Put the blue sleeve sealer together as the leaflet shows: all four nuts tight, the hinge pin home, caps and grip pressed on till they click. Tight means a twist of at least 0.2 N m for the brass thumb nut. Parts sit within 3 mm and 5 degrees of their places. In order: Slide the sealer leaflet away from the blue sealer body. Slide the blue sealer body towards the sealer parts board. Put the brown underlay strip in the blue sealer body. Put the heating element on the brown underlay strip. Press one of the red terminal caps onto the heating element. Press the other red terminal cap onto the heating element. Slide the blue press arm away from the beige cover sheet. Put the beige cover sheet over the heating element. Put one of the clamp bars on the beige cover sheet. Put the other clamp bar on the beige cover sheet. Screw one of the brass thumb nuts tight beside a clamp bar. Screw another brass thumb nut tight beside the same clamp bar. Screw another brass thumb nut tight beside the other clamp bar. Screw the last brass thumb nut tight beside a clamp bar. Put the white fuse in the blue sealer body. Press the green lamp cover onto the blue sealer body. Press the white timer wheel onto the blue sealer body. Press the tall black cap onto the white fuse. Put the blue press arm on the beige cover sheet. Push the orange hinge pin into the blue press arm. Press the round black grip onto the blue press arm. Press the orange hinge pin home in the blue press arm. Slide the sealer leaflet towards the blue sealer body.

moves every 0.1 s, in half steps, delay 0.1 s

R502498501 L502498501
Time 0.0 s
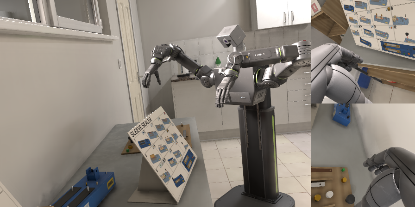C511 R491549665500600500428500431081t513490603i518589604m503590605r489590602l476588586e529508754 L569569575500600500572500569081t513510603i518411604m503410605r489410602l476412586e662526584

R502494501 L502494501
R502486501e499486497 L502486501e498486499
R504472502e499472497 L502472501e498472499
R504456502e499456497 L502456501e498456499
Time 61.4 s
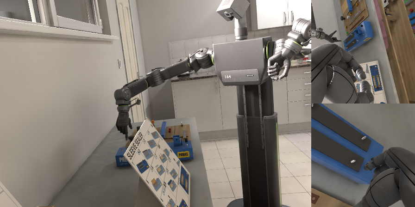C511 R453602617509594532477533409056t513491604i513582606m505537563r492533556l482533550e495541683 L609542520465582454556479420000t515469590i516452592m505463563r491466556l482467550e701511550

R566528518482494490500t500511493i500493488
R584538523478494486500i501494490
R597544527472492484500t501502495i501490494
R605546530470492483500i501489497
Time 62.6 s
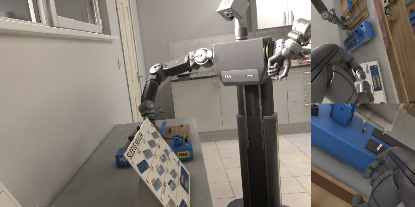C511 R490620625525597500492503400016t513518590i515555590m505537562r492534555l482533549e501537706 L609542520465582454556479420000t515469590i516452592m505463563r491466556l482467550e701511550

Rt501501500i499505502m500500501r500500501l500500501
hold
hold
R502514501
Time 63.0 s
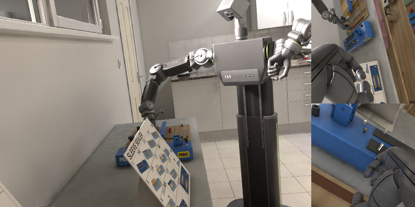C511 R490620625526597500491502400016t514519590i514559592m505536562r492534556l482533550e502537706 L609542520465582454556479420000t515469590i516452592m505463563r491466556l482467550e701511550

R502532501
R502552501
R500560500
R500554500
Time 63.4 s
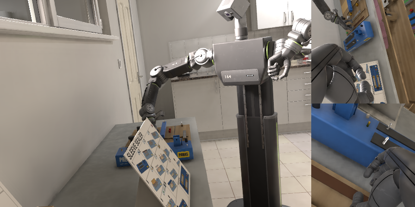C511 R490626625526596500492502400016t514519590i514560592m505537562r492534556l482533550e502540705 L609542520465582454556479420000t515469590i516452592m505463563r491466556l482467550e701511550

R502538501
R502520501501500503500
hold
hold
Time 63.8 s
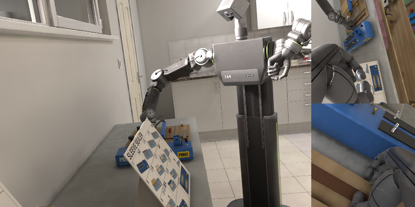C511 R490632625526597500491503400016t514520590i514560592m505537562r492534556l482533550e503546703 L609542520465582454556479420000t515469590i516452592m505463563r491466556l482467550e701511550

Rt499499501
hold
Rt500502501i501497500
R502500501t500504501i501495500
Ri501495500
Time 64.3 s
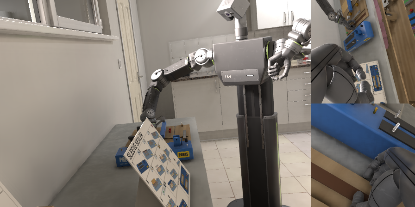C511 R490632625526597501492503400015t514520590i514558592m505537562r492534556l482533550e503546702 L609542520465582454556479420000t515469590i516452592m505463563r491466556l482467550e701511550

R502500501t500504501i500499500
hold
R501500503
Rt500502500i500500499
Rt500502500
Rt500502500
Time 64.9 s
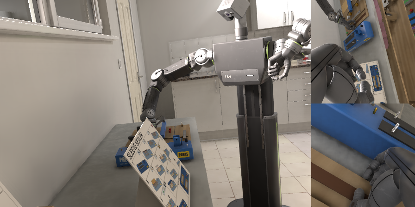C511 R490632625526597501492503400010t515525590i514558592m505537562r492534556l482533550e503546702 L609542520465582454556479420000t515469590i516452592m505463563r491466556l482467550e701511550

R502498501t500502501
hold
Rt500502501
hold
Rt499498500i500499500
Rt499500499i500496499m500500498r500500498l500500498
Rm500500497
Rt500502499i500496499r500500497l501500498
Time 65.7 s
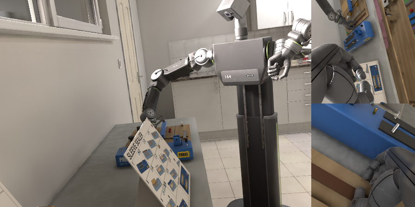C511 R490632625526597501492503400007t515527590i514555591m505537561r492534555l482533550e503546703 L609542520465582454556479420000t515469590i516452592m505463563r491466556l482467550e701511550

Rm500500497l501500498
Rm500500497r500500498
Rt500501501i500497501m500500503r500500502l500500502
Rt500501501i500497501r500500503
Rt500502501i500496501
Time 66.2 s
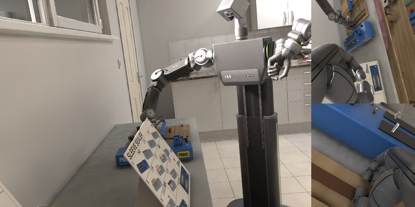C511 R490632625526597501492503400003t515529589i515552591m505536558r492534553l483533548e503546703 L609542520465582454556479420000t515469590i516452592m505463563r491466556l482467550e701511550

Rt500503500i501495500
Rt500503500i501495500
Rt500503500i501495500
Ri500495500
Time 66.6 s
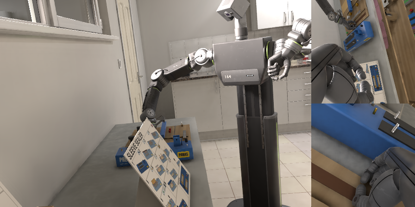C511 R490632625526597501492503400000t515531590i516547592m505536562r492534555l482533550e503546703 L609542520465582454556479420000t515469590i516452592m505463563r491466556l482467550e701511550

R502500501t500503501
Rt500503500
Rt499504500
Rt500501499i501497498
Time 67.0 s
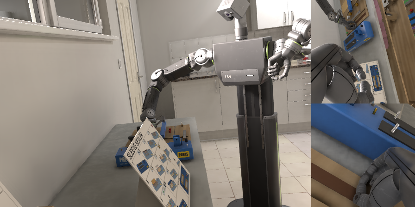C511 R490632625526597501492503400000t515533591i516544592m505536562r492534556l482533550e503546703 L609542520465582454556479420000t515469590i516452592m505463563r491466556l482467550e701511550

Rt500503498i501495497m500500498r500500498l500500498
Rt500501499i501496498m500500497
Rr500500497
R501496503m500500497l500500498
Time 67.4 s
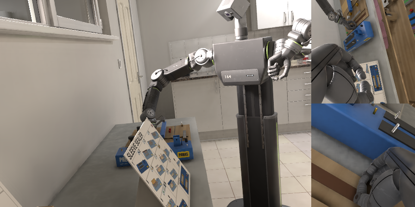C511 R490632625526597501492503400000t515534590i516543592m505537561r492534554l482533549e503546703 L609542520465582454556479420000t515469590i516452592m505463563r491466556l482467550e701511550

R501492503r500500498
R501480507t500498500i500502499m500500499r500500499l500500499
R502470510t500491501i499511500m500500503r500500502l500500501
R503462514t500487500i498516500m500500504r500500502l500500503
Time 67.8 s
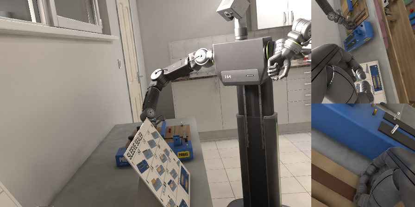C511 R490631625526597501492503400000t514533590i516543592m505537558r492534552l482533547e502545703 L609542520465582454556479420000t515469590i516452592m505463563r491466556l482467550e701511550

R503464514t500488500i498515500m500500504
R502474512r500500502
R501486507
hold
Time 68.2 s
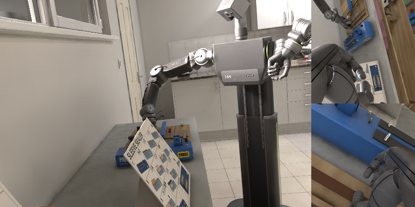C511 R490625627525597501491503400015t514520590i514559591m505536562r492534554l482533550e502539706 L609542520465582454556479420000t515469590i516452592m505463563r491466556l482467550e701511550

hold
hold
R502486501500498500500
R502474501497494501500
R504472502496486505500
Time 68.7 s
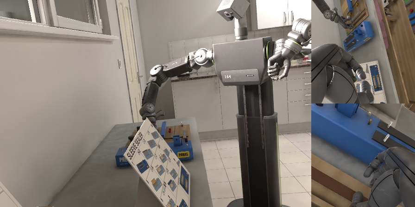C511 R490624628526597501492503400016t514519590i514560591m505536562r492534555l482533550e502539706 L609542520465582454556479420000t515469590i516452592m505463563r491466556l482467550e701511550

R505482504492476508500
R509492504492466509500
R508498506491460511500
R509498504491458511500
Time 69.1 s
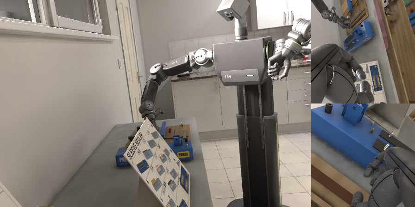C511 R491621628522598500504499400016t514519590i514560591m505537562r492534555l482533550e502537707 L609542520465582454556479420000t515469590i516452592m505463563r491466556l482467550e701511550

R510500507491458511500
R510500507489458511500
R510500507488458512500
R508500506488458512500
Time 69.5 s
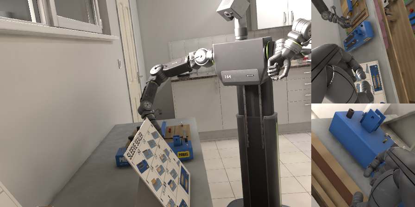C511 R492621629515599499529495405016t514519590i514560591m505537562r492534555l482533550e502538706 L609542520465582454556479420000t515469590i516452592m505463563r491466556l482467550e701511550

R508498506490458513500
R508500506491458511500
R508498506491458511500
R508500506490458513500
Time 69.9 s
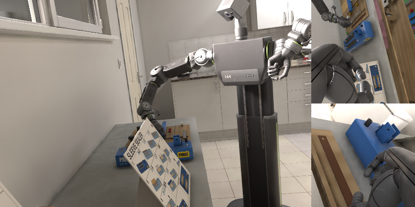C511 R493621629508600496553492416016t514519590i514560591m505537562r492534555l482533550e502540706 L609542520465582454556479420000t515469590i516452592m505463563r491466556l482467550e701511550

R508498506490458513500
R510500507490458513500
R510500507491458511500
R510500507491458511500
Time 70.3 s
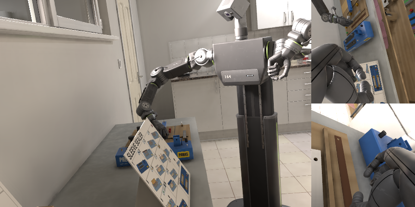C511 R494621630502600491573492432016t514519590i514560591m505537562r492534555l482533550e502542705 L609542520465582454556479420000t515469590i516452592m505463563r491466556l482467550e701511550

R508500506491458511500
R508500506489458511500
R508500506489458511500
R508498508490458513500
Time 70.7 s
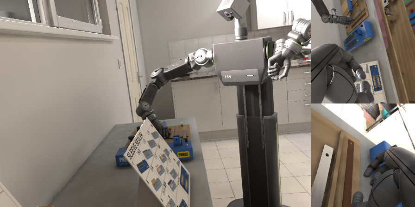C511 R495621631499599485588494453016t514519590i514560591m505537562r492534555l482533550e502543704 L609542520465582454556479420000t515469590i516452592m505463563r491466556l482467550e701511550

R508498508490458513500
R508498508491460511500e495498491
R508500506492464509500
R507500505494472508500
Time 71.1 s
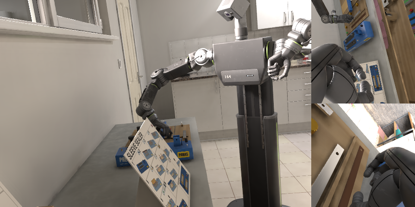C511 R496621631496597478597499477016t514519590i514560591m505537562r492534555l482533550e502544703 L609542520465582454556479420000t515469590i516452592m505463563r491466556l482467550e701511550

R505500504495480507500
hold
hold
hold
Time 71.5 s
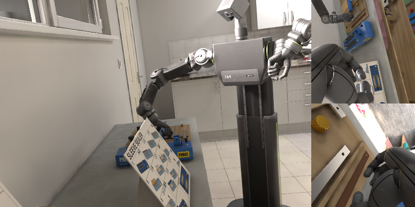C511 R497621632495596474600502491016t514519590i514560591m505537562r492534555l482533550e502544702 L609542520465582454556479420000t515469590i516452592m505463563r491466556l482467550e701511550

R504514502501500498500
R504530502502498496500
R506548501500498496500
R506554501500498496500
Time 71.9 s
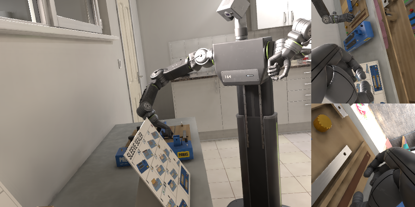C511 R497623632497597474600501492016t514519590i514560591m505537562r492534555l482533550e502545701 L609542520465582454556479420000t515469590i516452592m505463563r491466556l482467550e701511550

R506548501
R504534502
hold
hold
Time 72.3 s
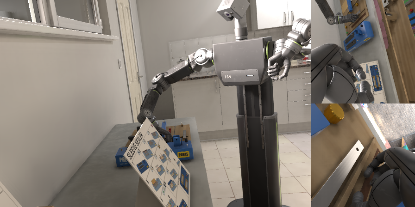C511 R498632632499597474600499493016t514519590i514560591m505537562r492534555l482533550e503551698 L609542520465582454556479420000t515469590i516452592m505463563r491466556l482467550e701511550

hold
Rt499500500
hold
Ri499500501
R499500502509502499500
R500498500520502498500t500499501
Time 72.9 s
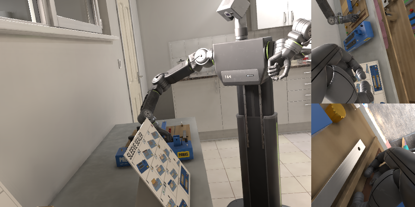C511 R498632632499597474600499492016t514519590i514560591m505537562r492534555l482533550e503552698 L609542520465582454556479420000t515469590i516452592m505463563r491466556l482467550e701511550

R500498500532500496500i499500502
R500498500537500496500e489512454
R500498500536500498500
R500500500533500499500i500500501e487500455
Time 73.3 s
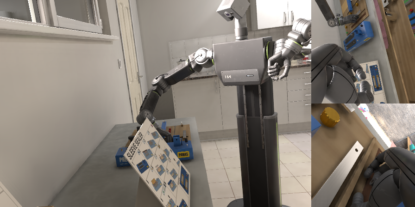C511 R498632632501599489600498492017t514519591i514560592m505537562r492534555l482533550e502553694 L609542520465582454556479420000t515469590i516452592m505463563r491466556l482467550e701511550

R502502501
R501504503511500500500
R501506503i500500499e496496489
hold
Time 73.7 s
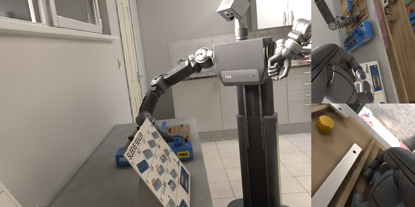C511 R498632632501600504600499492017t514518591i514559592m505537562r492534555l482533550e501553688 L609542520465582454556479420000t515469590i516452592m505463563r491466556l482467550e701511550

Rt500501500
hold
Ri500500501
R501502503
R502502501
R501502498t501500500
R500502496
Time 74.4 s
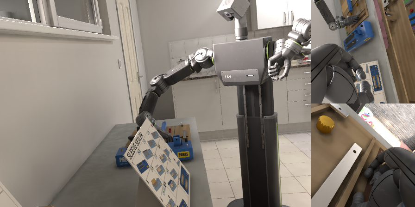C511 R498632632501600505600499492017t514519591i514560591m505537562r492534555l482533550e500553687 L609542520465582454556479420000t515469590i516452592m505463563r491466556l482467550e701511550

R501502494
R499502491
R500500489
R500500489i499501501
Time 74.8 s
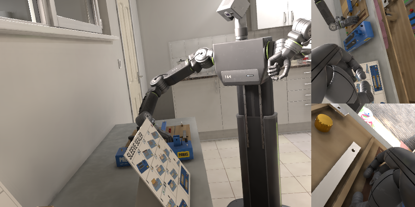C511 R498632631501600505600499492016t515519590i514559591m505537562r492534555l482533550e500553687 L609542520465582454556479420000t515469590i516452592m505463563r491466556l482467550e701511550

R500502489t499500500
R499502491
R499502491i499502501
R499500491
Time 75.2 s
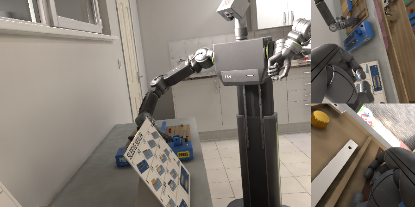C511 R498632630501600505600499492016t514519590i514559591m505537562r492534555l482533550e500554685 L609542520465582454556479420000t515469590i516452592m505463563r491466556l482467550e701511550

R499500491
Ri499502501
Ri499502501
hold
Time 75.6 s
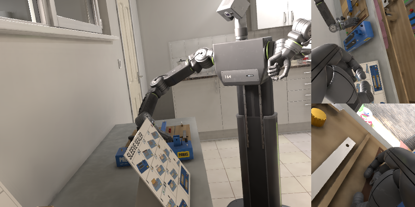C511 R498632628501600505600499492016t514519590i514560591m505537562r492534555l482533550e500554684 L609542520465582454556479420000t515469590i516452592m505463563r491466556l482467550e701511550

hold
R501486503t500501500i500499500
R502472505t500504499i500496499m500500498r500500498l501500499e490474509
R502456505500508500500m500500497l501500498e487462516
R503452503501518498500r500500497e486456518
R502462501504530495500t500499501i500501501m500500502r500500502l500500501e492468518
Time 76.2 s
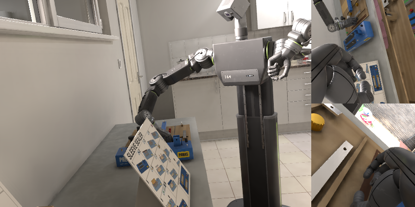C511 R498629629501600505600499491012t514522590i514557591m505537561r492534554l482533549e499551686 L609542520465582454556479420000t515469590i516452592m505463563r491466556l482467550e701511550

R501478498504538495500r500500502
R499492497505542493500
R499498497504544495500
R499498497504546495500
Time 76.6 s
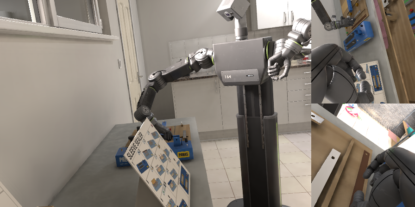C511 R498624628505600506596498471013t514521590i514557592m505536562r492534555l482533550e498546689 L609542520465582454556479420000t515469590i516452592m505463563r491466556l482467550e701511550

R499498497504546495500
R501498498504544495500
R499498497504544495500
R499498497504544495500
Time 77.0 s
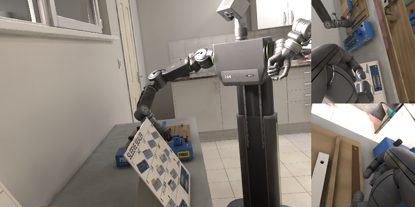C511 R498624628509599508584496446014t514521591i514558592m505537563r492534555l482533550e499545693 L609542520465582454556479420000t515469590i516452592m505463563r491466556l482467550e701511550

R499498497504546495500
R501498498504544495500
R501498498504544495500
R501498498504544495500
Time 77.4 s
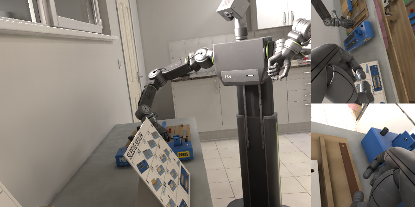C511 R498624627514599508567496425014t514521591i514558592m505537563r492534555l482533550e499543697 L609542520465582454556479420000t515469590i516452592m505463563r491466556l482467550e701511550

R501498498506546496500
R501498498504546495500
R501498498504544495500
R501498498504544495500
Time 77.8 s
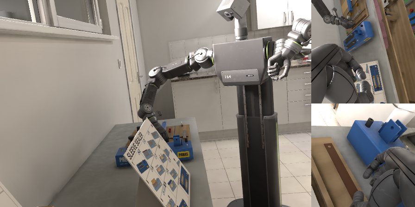C511 R498623626519598506544497410014t514521591i514558592m505537563r492534555l482533550e500540700 L609542520465582454556479420000t515469590i516452592m505463563r491466556l482467550e701511550

R501498498504544495500
R501498498504544495500
R501498498503544497500
R501496498503542497500
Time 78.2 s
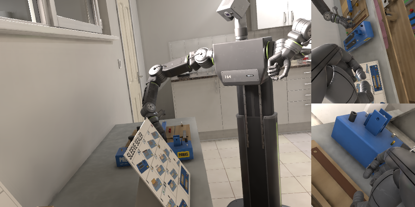C511 R498623626523597504518499402014t514521591i514558592m505537563r492534555l482533550e500538703 L609542520465582454556479420000t515469590i516452592m505463563r491466556l482467550e701511550

R501498498503538497500
R501498498503530497500
R501498498503520497500
R500498500503512499500
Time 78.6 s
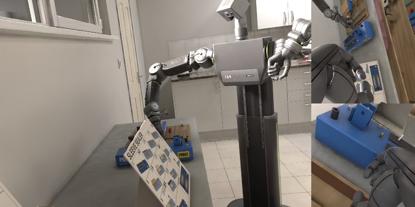C511 R498623625526597500495501400014t514521591i514558592m505537563r492534555l482533550e501536705 L609542520465582454556479420000t515469590i516452592m505463563r491466556l482467550e701511550

hold
hold
hold
hold
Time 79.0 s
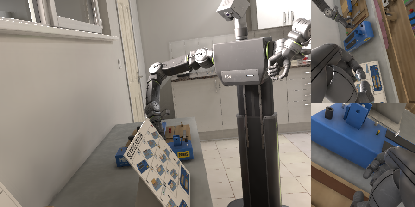C511 R498623625526597500490503401014t514521591i514558592m505537563r492534555l482533550e501535705 L609542520465582454556479420000t515469590i516452592m505463563r491466556l482467550e701511550

R501512503497500501500
R500526504
R500540504496498500500
R498546504496498500500
R499540502
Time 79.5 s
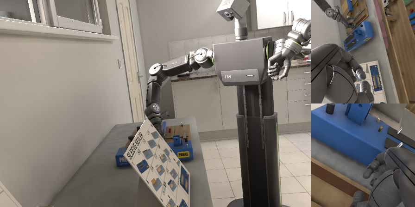C511 R497627625526597499490501400014t514521591i514558592m505537563r492534555l482533550e501537704 L609542520465582454556479420000t515469590i516452592m505463563r491466556l482467550e701511550

R499528502
R501514503
hold
hold
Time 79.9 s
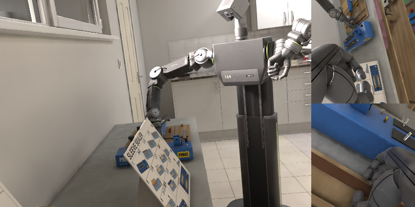C511 R497632625526597497491500400013t514521590i514558592m505537563r492534555l482533550e501541703 L609542520465582454556479420000t515469590i516452592m505463563r491466556l482467550e701511550

hold
R502502501t501500500
Rt500502499i500497499m500500499
Rt500504499i500496499m500500497r500500498l500500498
hold
